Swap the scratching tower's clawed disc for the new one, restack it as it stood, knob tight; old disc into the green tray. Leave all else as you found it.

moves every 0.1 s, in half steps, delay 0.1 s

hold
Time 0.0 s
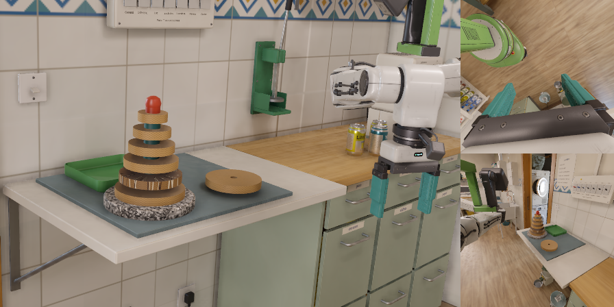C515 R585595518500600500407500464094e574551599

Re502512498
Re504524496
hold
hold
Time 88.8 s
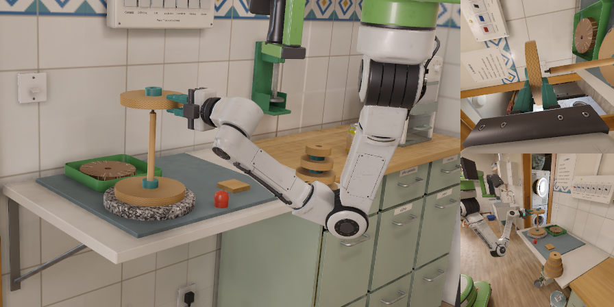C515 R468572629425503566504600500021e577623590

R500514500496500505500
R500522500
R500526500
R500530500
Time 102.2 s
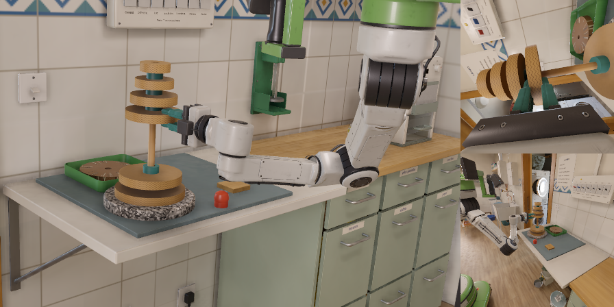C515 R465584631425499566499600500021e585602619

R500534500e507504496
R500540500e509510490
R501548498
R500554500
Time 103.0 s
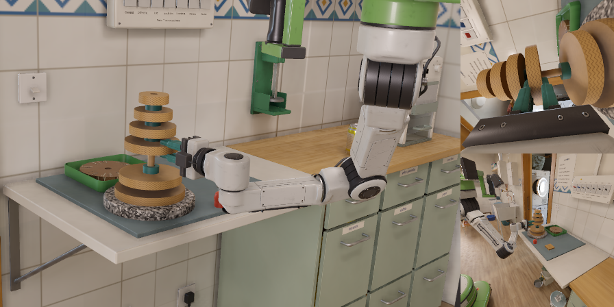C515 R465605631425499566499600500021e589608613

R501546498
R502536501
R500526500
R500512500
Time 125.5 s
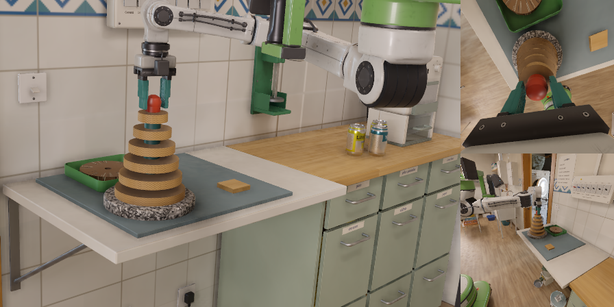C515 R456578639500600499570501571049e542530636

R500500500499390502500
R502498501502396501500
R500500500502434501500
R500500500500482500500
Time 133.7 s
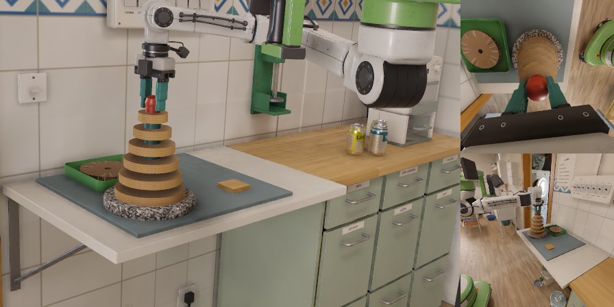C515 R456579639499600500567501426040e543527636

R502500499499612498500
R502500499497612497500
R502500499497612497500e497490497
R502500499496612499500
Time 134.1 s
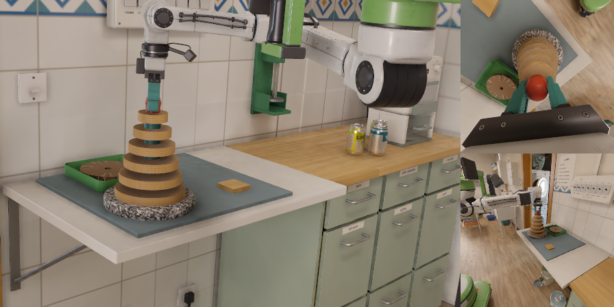C515 R456579639499600501502501400040e543526636

R502500499496612499500e501488498
R502500499496612499500
R501500498496612501500e501488498
R501500498498610501500
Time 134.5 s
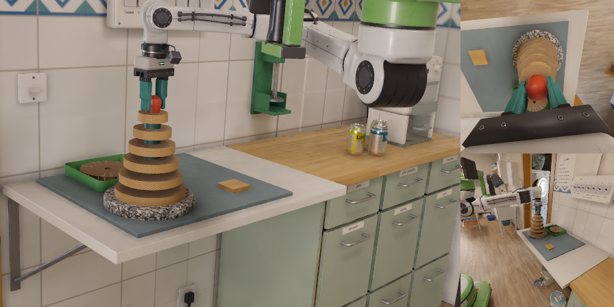C515 R456579639500600501429500430040e542523635

R501500498498610501500e502488499
R501500498498612501500
R501500498498612501500e504486499
R501500498498612501500
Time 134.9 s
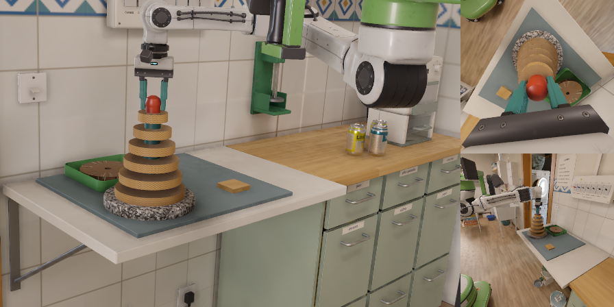C515 R456579639500600500401500513040e542520634

R501500498499612502510e505480497
R501500498500612500500
R501500498500604500500
R501500498500566500500
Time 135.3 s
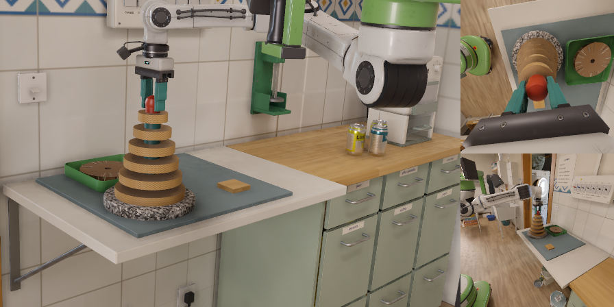C515 R456579639500600499433500575040e542517633

hold
R500498500500504500500
hold
hold
hold
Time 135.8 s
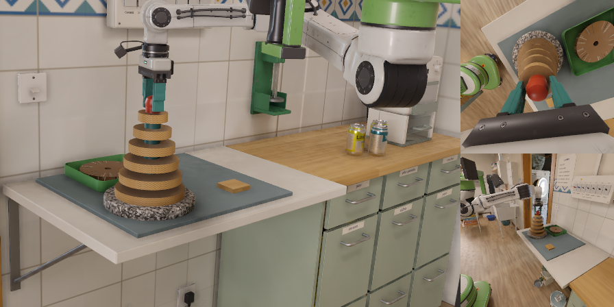C515 R456579639500600499450501586050e542516633

hold
R500500500499454502500e501504502
R500500500499410502500
R502500501502390501500e503514505
R501498498502388501500
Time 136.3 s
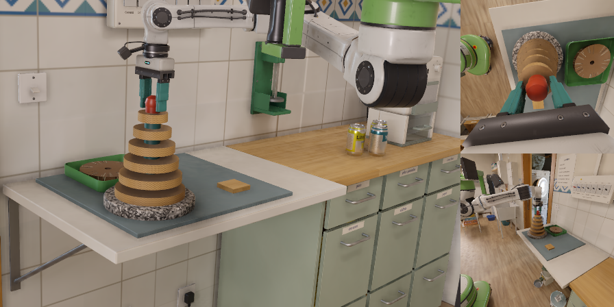C515 R456579639500600499413500550050e542518634

R501498498500388500500e499512502
R500500500500388500500
R500498500499388502500e497514503
R500500500499388502500
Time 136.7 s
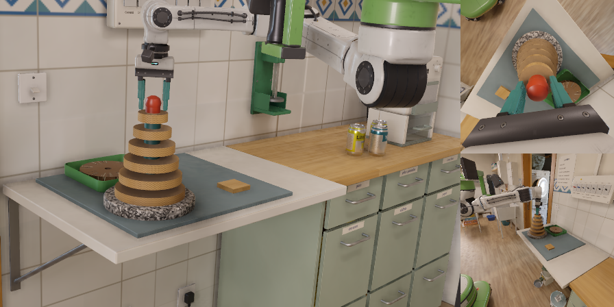C515 R456579639500600499404499471050e543521635

R500500500502388501500e499512502
R500500500502388501500
R501498498500388500500e502508501
R500500500500388500500
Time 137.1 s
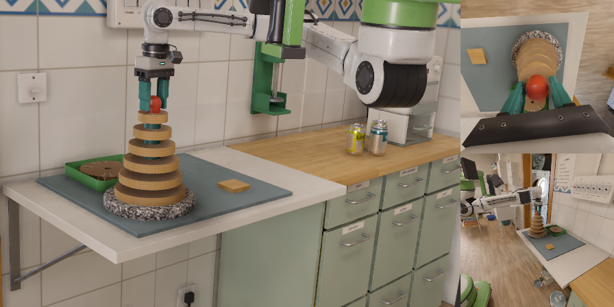C515 R456579639499600499447499415050e543524635

R500500500502388501500e498510501
R500500500500388500500
R501498498500388500500e500506500
R501500498499388502500
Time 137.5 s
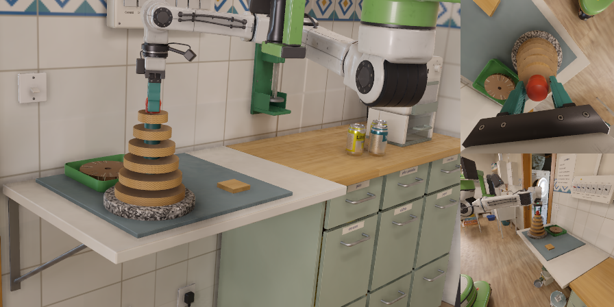C515 R456579639500600499525499403050e542526635

R500500500501388502500e499506502
R502500501502388501500
R500498500502388501500e500504500
R500498500500388500500
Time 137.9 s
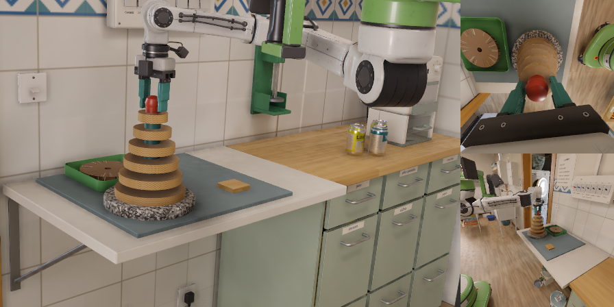C515 R456579639500600500592500461050e542528636

R500498500500388500500e498506499
R501500498500388500481
R501500498499388502500e504504501
R500500500499394502500
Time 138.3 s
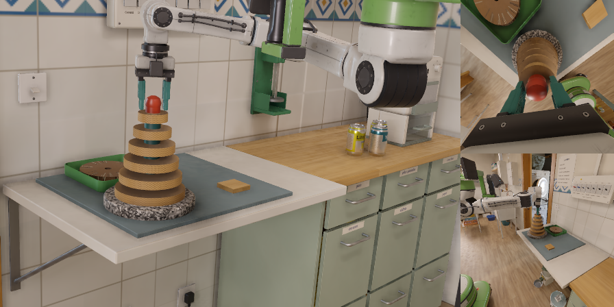C515 R456579639500600499595500531050e542529636

R499498502502432501500
hold
hold
R500500500500500500500
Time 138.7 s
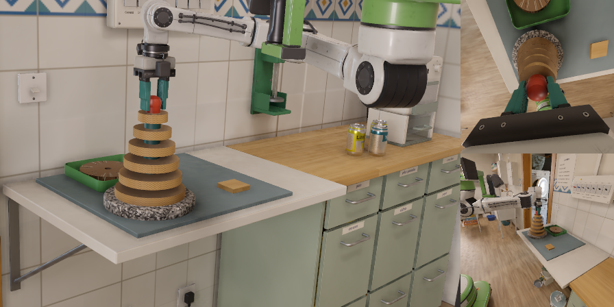C515 R456579639500600499575501566040e542530636

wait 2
R500500500500544500500
R500500500500590500500e502492501
R500500500501608498500
R502500501501610498500e498492499
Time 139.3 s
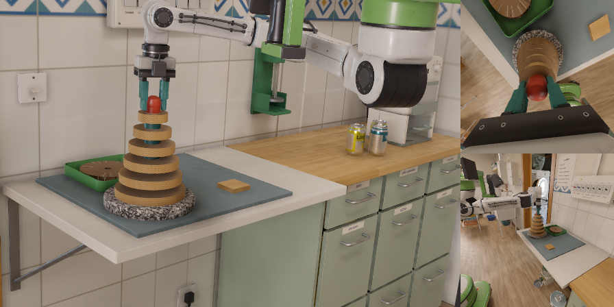C515 R456579639499600499598501521040e542529636

R502500501499610498500
R502500501499610498500e501490498
R502500501499610498500
R502500501499610498500e501490498
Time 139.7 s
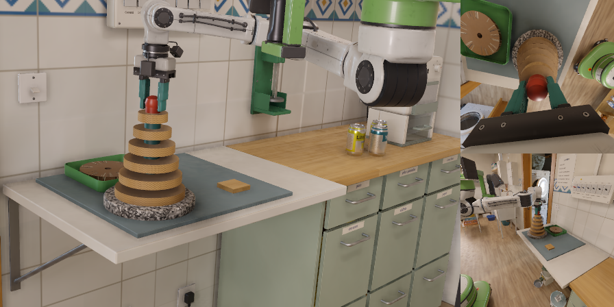C515 R456579639499600500588501453040e542528636

R502500501499610498500
R502500499499608498500e499488498
R502500499497596497500
R502500499497582497500
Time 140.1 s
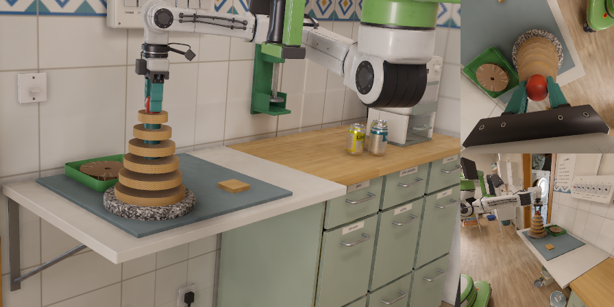C515 R456579639499600500530501404040e543526636

R502500499496576499500e496494499
R502500499496574499500
R502500499496574499500
R502500499496574499500e502492499
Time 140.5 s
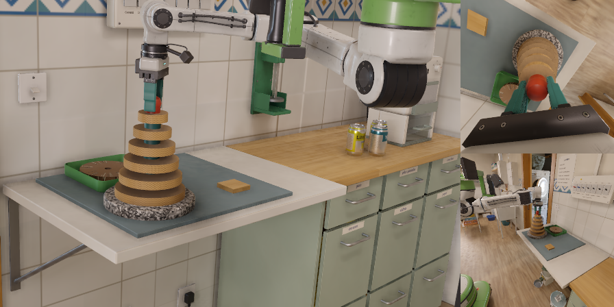C515 R456579639500600501468501405040e542525635

R502500499496574501500
R502500499496574501500
R502500499496574501500e502494501
R502498499496574501500
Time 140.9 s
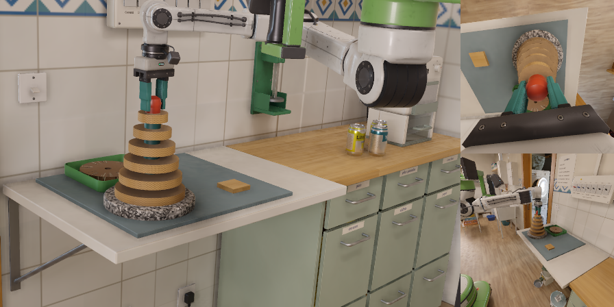C515 R456579639500600501424501435040e542523635

R501498498498574501500
R501498498498576501500e506492500
R501498498498576501500
R501498498498574501500
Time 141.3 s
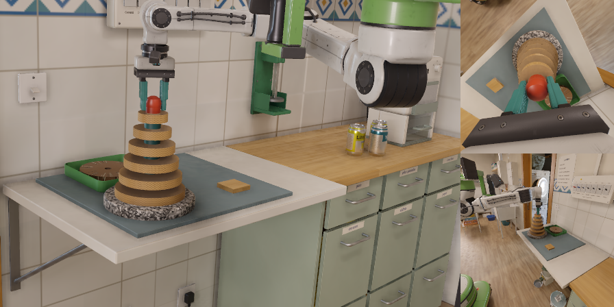C515 R456579639500600500401500483040e542521634

R501498498499574502500e504488499
R501498498499572502500
R501498498499556502500
R501498498499536502500
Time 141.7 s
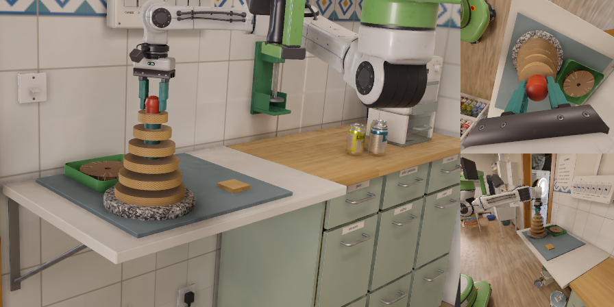C515 R456579639500600499405500531040e542520634

R501498498500528500500
R501498498500526500500
R501498498500526500500
R501498498500526500500e502490499
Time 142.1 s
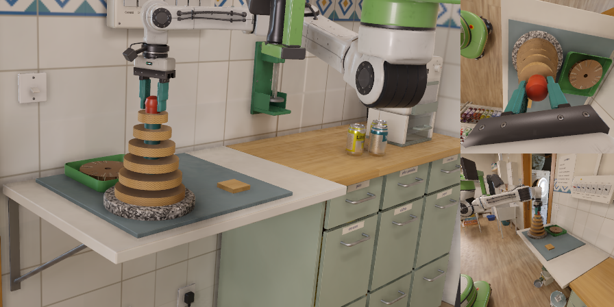C515 R456579639500600499411500546040e542519634

R501498498500526500500
R501498498500526500500
R501498498500526500500
R501498498500526500500
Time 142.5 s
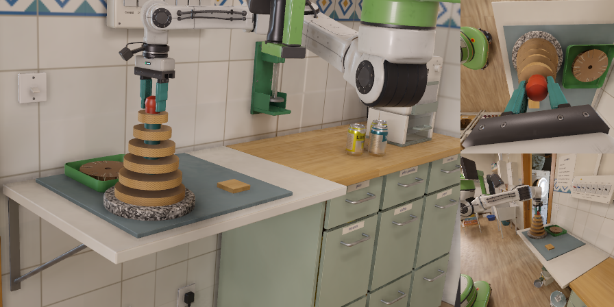C515 R456579639500600500422500563040e542518634

R501498498500526500500
R501498498500524500500
R501498498500516500500
hold
